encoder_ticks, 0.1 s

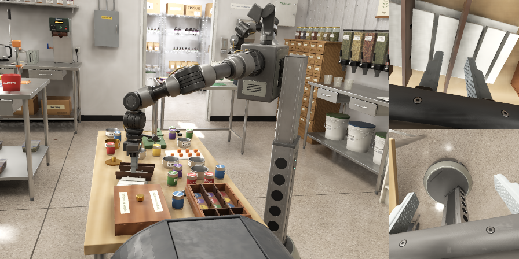R joints 161 57 -140 144 -73 31 -166, 319 -380 383, 0 0 -100, -48 -88 0, 110. L joints 68 73 -94 64 -65 5 106, 397 688 61, -1 0 -100, -41 91 0, 32. Torso joints 813. Base. Camera -357 1881 625, 37 -89 -26, -92 -40 6
3883,2700,456,3682,1221,2404,157,110,2818,2882,982,2777,1310,2103,3254,32,813,0,0,2048

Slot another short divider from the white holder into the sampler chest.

3883,2700,456,3682,1221,2404,157,110,2810,2877,981,2771,1320,2105,3254,32,813,0,0,2048
